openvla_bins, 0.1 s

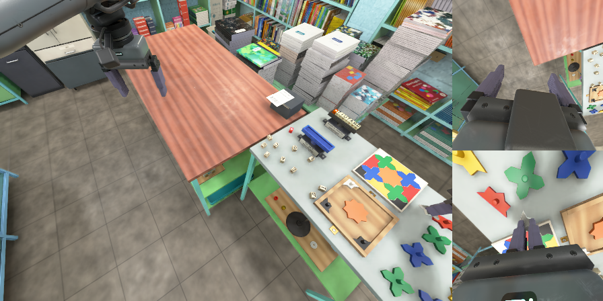R 674 191 531, 0 52 85, -95 26 -15, 10. L -221 -162 442, 0 53 85, 100 -1 1, 94. Base. Camera 1417, 0 -53 -85

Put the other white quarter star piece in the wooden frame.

119 129 128 127 135 141 1 128 128 128 128 128 128 255 128 128 128
